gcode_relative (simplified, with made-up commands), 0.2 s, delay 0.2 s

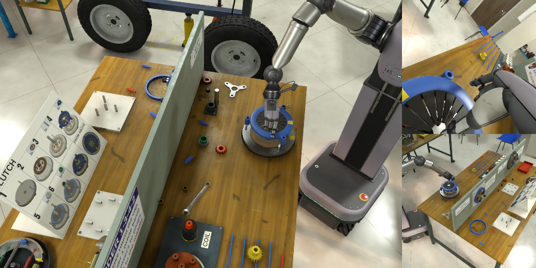R 545 -234 141, 0 7 -100, 81 59 4, 60, tips 13 -11 103, 13 88 104, 5 36 63, -8 34 55. Base. Camera 1405 202 1244, -46 -43 -78, -68 73 0

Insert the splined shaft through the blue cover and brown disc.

G91 G1 X0.0 Y0.0 Z0.0 A0.0 B0.0 C0.0 S59.9
